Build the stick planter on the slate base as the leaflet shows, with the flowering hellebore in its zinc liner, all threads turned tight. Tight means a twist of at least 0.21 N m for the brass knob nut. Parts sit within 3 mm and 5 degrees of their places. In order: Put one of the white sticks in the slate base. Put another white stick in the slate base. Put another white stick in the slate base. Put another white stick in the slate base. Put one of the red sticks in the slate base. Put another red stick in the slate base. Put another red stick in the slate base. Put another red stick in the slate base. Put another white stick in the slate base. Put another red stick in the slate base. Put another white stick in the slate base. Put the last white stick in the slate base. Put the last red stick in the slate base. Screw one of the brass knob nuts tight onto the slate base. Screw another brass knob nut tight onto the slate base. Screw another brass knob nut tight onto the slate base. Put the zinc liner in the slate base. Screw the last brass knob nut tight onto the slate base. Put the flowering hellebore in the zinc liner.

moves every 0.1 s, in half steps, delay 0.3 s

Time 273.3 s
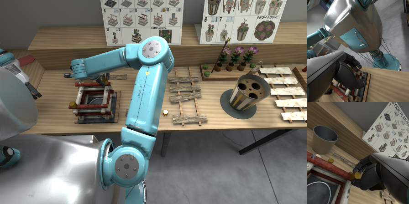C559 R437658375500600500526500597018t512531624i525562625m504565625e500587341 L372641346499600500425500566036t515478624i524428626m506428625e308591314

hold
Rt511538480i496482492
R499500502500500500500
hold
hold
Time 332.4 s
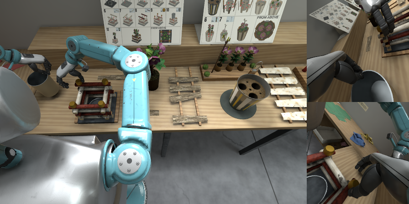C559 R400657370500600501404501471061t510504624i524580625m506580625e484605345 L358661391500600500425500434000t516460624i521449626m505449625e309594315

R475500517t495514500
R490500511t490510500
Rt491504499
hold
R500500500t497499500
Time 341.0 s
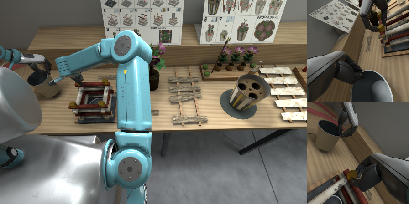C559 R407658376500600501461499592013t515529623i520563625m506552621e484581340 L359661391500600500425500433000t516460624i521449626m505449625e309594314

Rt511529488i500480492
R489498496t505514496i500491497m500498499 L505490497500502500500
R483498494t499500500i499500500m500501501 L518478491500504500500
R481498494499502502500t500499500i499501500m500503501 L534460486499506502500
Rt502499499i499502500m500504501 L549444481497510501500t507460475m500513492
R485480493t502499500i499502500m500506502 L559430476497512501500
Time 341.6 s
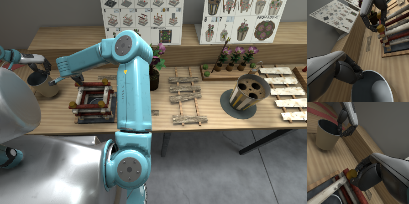C559 R408658376500600501461499592011t516529623i521564625m505547618e483581340 L360659390500600500425500434000t516460624i521449626m505449625e309593314

R490456492t503498500i499504500m500508503 L564424473497514501500e522456503
R514430490t501494500i501508500m501521505 L567422472499514502500e526454505
R551412488t500495501i503507500m501520505 L569422471500514500500e528456505
R589426486498500499500t499497501i503503500m501515504 L573424472497514501500e532458506
R618462481t499499501i502499500 L575428473497514501500e537458508
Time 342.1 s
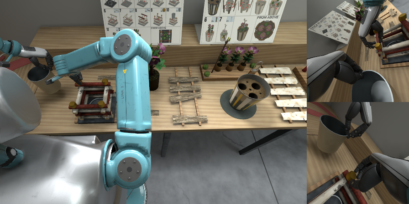C559 R406654375499600501462499592019t516526623i520567625m505552619e484580339 L373645385498600499419498441000t516460624i521449626m505449625e313585315

R630494479m500502501 L580436470497516501500
R632512477i501499500e625510456 L587448466499518502500
R628534478498500499500e617524453 L593464464499518502500
R623552479e609540453 L597480463499518502500
R612566481e598554455 L599494462497520501500
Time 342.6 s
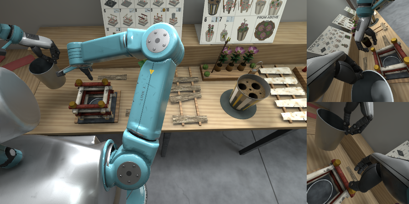C559 R434640370499600501462499592036t516521624i523572625m506572625e516572328 L394624376497600499411497454000t516460624i521449626m505449625e324572318

R601574482498500499500e589572456 L599504462497520501500
R581566485e570570461 L593508464499518502500
R558548490e549558468 L583510467499516502500
R530526493e527538482 L564506473499514502500
R509510499e508512494 L544504483500510500500
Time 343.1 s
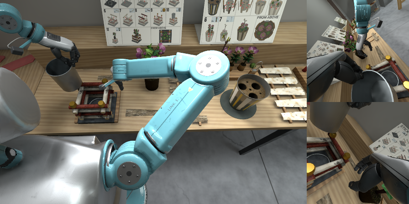C559 R464656365499600500462500592036t516521624i524572625m506572625e541587316 L421621366495600499405495471000t516460624i521449626m505449625e341568324

R500502500e497498501 L524502491
Re500498500
hold
hold
hold
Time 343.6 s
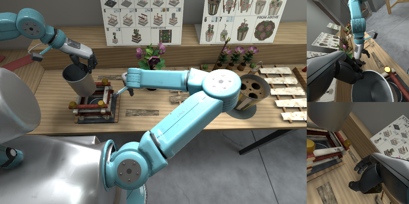C559 R470661364499600500462500592036t516521624i524572625m506572625e545592314 L434623361494600499402494479000t516460624i521449626m505449625e349567327

L501512503496500499500
L503526505494500498500
L503544505
L501556503
L502564501e502522513
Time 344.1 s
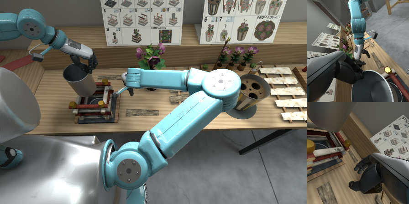C559 R470661364499600500462500592036t516521624i524572625m506572625e545592314 L434624361495600497402494479000t516460624i521449626m505449625e349570328

L500568500e504522514
L500572500e504524514
L500572500e504522512
L500570500e510526514
L500566500e508526513
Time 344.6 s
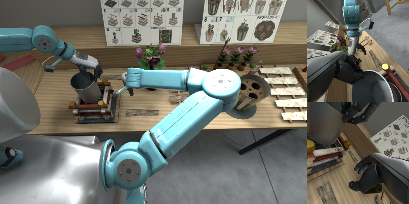C559 R470661364499600500462500592036t516521624i524572625m506572625e545592314 L434639362495600497402494480000t516460624i521449626m505449625e349575331

L501556498e507522511
L501540498e504512506
L498520499e501506503
L500504500e500500500
hold
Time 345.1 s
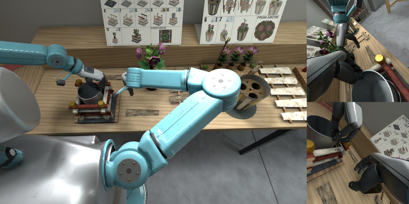C559 R470661364499600500462500592036t516521624i524572625m506572625e545592314 L434657362495600497402495479000t516460624i521449626m505449625e351581335

Lt508460475i497525487m500512493
hold
hold
hold
L500502500498500499500
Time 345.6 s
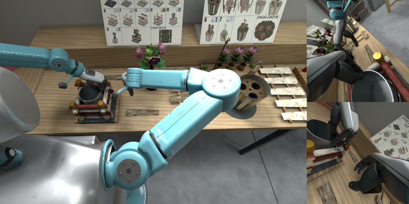C559 R470661364499600500462500592036t516521624i524572625m506572625e545592314 L434660362495600497402495479000t516460624i521449626m505449625e352582335

L500506500
L500508500
L500508500
L500508500
L500510500
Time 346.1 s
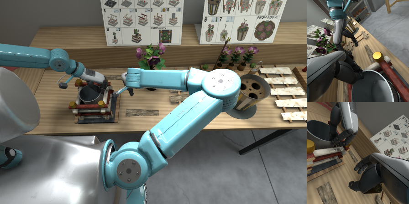C559 R470661364499600500462500592036t516521624i524572625m506572625e545592314 L434661362496600496402495480000t516460624i521449626m505449625e351583336

L500510500
L500508500
L500508500
L500508500
L500506500
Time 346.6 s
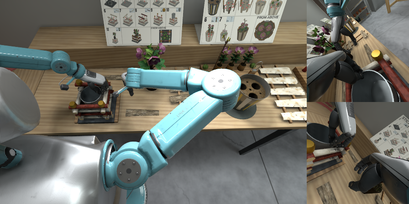C559 R470661364499600500462500592036t516521624i524572625m506572625e545592314 L434663362496600496402495479000t516460624i521449626m505449625e352585336

L500498500
hold
L500500500
hold
hold
hold
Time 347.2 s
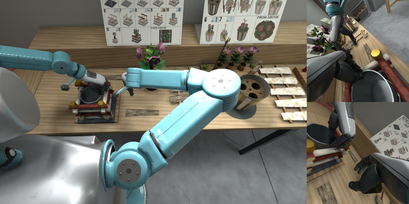C559 R470661364499600500462500592036t516521624i524572625m506572625e545592314 L434664362496600496402495479000t516460624i521449626m505449625e352585337

Ri500502500
Rt499494501i499509502m500492495
Rt499482502i496521502m499479481
Rt500472500i494525500m499473461
Rt500474497i493523496m500481462
Rm501493471
Rt500492498m501498489
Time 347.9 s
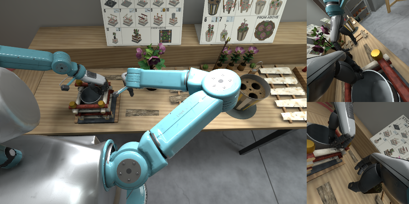C559 R470661364499600500462500592047t515509626i522587628m505556612e545592314 L434664362496600496402495479000t516460624i521449626m505449625e352585337

Ri499503499m501499494
Rm500500497
hold
hold
hold
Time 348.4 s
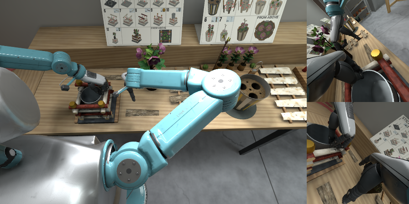C559 R470661364499600500462500592072t515487623i516606623m506543576e545592314 L434664362496600496402495479000t516460624i521449626m505449625e352585337

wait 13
Re504514499
Re511540499
Re513552498 Le502500501
Re512548496
Re507548498
Re504550499
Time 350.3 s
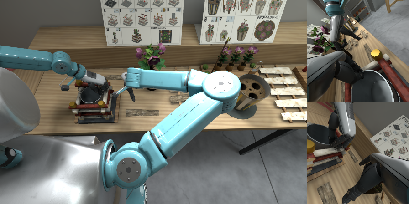C559 R470661364500600500462500592072t515488623i515606623m506543575e546596314 L434664362496600496402495479000t516460624i521449626m505449625e352585337

Re505550497
Re501546498
Re498544499
Re496548499
Re494550498
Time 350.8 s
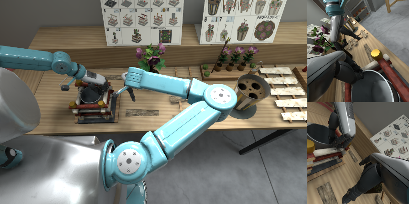C559 R470661364499600500462500592072t515488623i515606623m506543575e547609313 L434664362496600496402495479000t516460624i521449626m505449625e352585336

Re492550497
Re490550499
Re488552498
Re486554497
Re482556498
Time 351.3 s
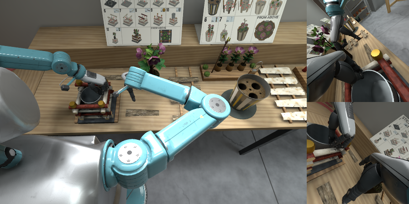C559 R470661364499600500462500592072t515488623i515606623m506543575e546624312 L434664362496600496402495479000t516460624i521449626m505449625e352585337

Re475560498
Re471562499
Re465564499
Re458566499
Rt500502501i500494502e455564495 Lt507465480i497521490m499511494
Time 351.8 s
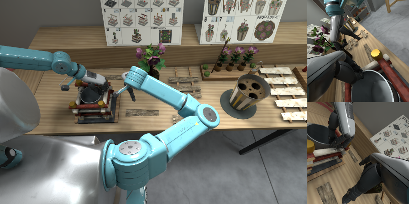C559 R470661364499600500462500592072t515488623i515606623m506543575e541640312 L434664362496600496402495479000t516460624i521449626m505449625e352585337

R520500492498502506500t500507502i500486502e485542476 Lt503484494i499509497m500505498
R545500479494504513500t500512501i500483501e528512448 Lt500501500i499500500m501500500
R575502466490506522500t500512501i500487500e564490412 Li499499500m503498500
R594502458488508528500t500510500i499489500e577478380 Lt500501500i500498500m501498500
R601502458489510532500i499488500e565478370 Lt500501500i500496501m501497500
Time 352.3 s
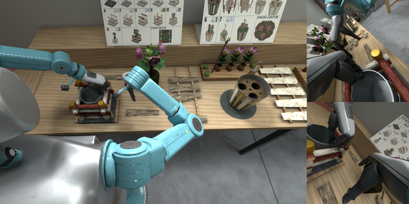C559 R472661362496600498463500593063t515491624i515596626m506543575e536652306 L434664362496600496402495479000t516460624i522448626m503449625e352585336

R603500465488510536500t500504498i500488500e534496381 Lt500503499i500493501m501495500
R606502473487510540500t500508499i500495500e504520402 L500500500t500506499i500485500m500493500
R612504494485514552500t500511500i500495500e483532437 L500498500t500506499i500484499m499494500
R616508520483518564500t500512500i500497500e479532482 L500496500t500503500i501480498
R602510556482518572500t500501500e481522532 L502478501t500499501i501488499
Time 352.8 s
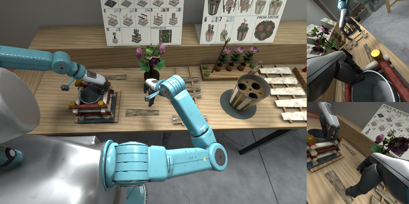C559 R497661352467594490470500595040t515505624i515577625m506543575e548651275 L434664362496600496402495479004t516465624i521448626m506444625e352585336

R578512588484518573500t501512498i502485497m500500498e479516573 L496456501i500502500m499499500
R541514611488518566500t500502500i500499500m500501500 L455454502501502498500i500508501
R508514627491516558500t500504500 L407466500
R484512634494512549500t500500501m500500501 L375480500501500498500i500504500e386502457
R473512630497512541500 L363494498503500497500e383510446
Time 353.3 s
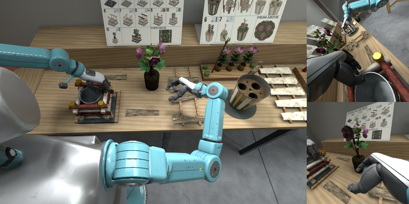C559 R519661362421560487484499599026t515516624i515571625m506543574e544656279 L434659362495600496402495479018t516468624i521431625m505439625e351583335

R474510603496510530500t500501500 L362504497e383530439
R479508573497506520500 L360512497501500498500e393540434
R486502542499504510500 L363522498501500498500e407540431
L370532498501500498500
R497500503 L395528498
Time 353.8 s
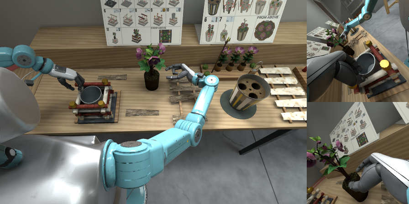C559 R517663395402518496496500600023t515520624i515573625m506543574e530652313 L399654362498600499402498480014t516468625i521438625m504439625e316588320

L427520498502500501500
L462512500
hold
hold
L500500500
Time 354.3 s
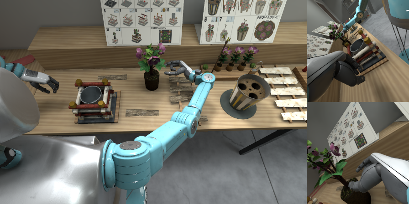C559 R516663399401515497497500600023t516520624i515573625m506543574e529652314 L372660361501600500402501480014t516468625i521438625m504439625e302597306

hold
hold
hold
R481500500
R460500499502498501500
R450502498
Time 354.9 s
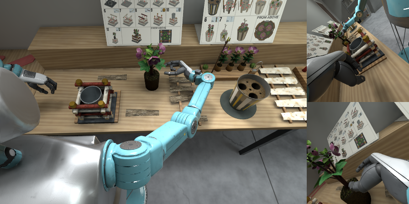C559 R516663399401516497497500600023t516520624i515573625m506543574e529652314 L372661361500600500402500480014t516468625i521438625m504439625e302597306

R448500497
R453500497
R458500499
R462500500
R464500500t500502500i500497500
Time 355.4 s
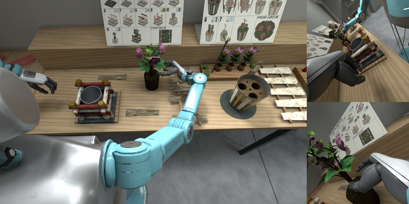C559 R505663398401516496496500600023t516520624i515573625m506543574e526658311 L372661361500600500402500480014t516468625i521438625m504439625e302597306

R466500499t500505500i500495500
R471500499i500495500
R482500498t500504500i500495500
Rt500504500i500495500
R500500500i500495500
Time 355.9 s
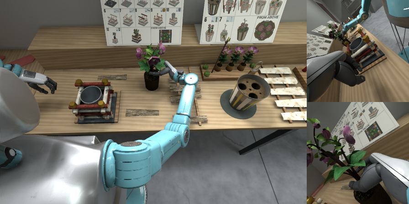C559 R495663398401515497496500600018t516523624i515570626m506543574e523663308 L372661361500600500402500480014t516468625i521438625m504439625e302597306

Rt499504500i500494500
Rt499504500i500494500
Rt499504500i500494500
Rt500504500i501494500
Rt500504500i501494500
